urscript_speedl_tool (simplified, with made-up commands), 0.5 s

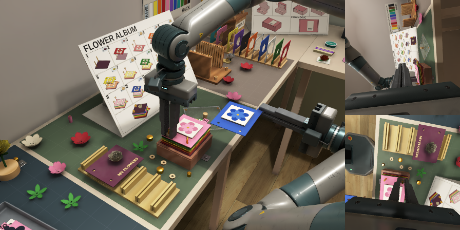R 4 546 665, 0 100 0, -84 0 54, 15. L 260 482 687, -78 0 62, 0 100 0, 1. Base. Camera 631, 1 59 81, 100 -2 0

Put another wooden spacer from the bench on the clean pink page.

right: speedl(in_tool([0.001, -0.001, -0.024, 0.00, 0.00, 0.00]), a=5)
right: rq_move(195)
left: speedl(in_tool([0.000, 0.000, 0.000, 0.00, 0.00, 0.00]), a=5)
left: rq_move(249)
set_base([0.000, 0.000, 0.000])
